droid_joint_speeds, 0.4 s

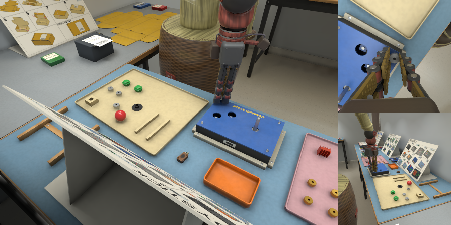R joints -51 1 40 110 0 29 97, 297 328 65, 0 0 -100, -72 -69 0, 17. Torso joints 247. Camera 764 599 457, -51 -55 -66, -72 69 -1

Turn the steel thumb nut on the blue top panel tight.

[-0.01, 0.00, 0.00, 0.00, -0.01, 0.00, 2.24, 0.92, 0.000]
